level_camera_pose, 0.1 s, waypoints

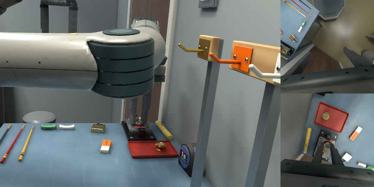R 17 287 770, 0 100 0, -92 0 -39, 26. L -288 92 992, 0 100 0, -84 0 55, 128. Camera 340, 2 26 97, 100 -8 0
R504572443500600500408500461026 L428523498500600500416500555128

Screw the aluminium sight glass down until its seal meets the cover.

R504572443500600500408500462048
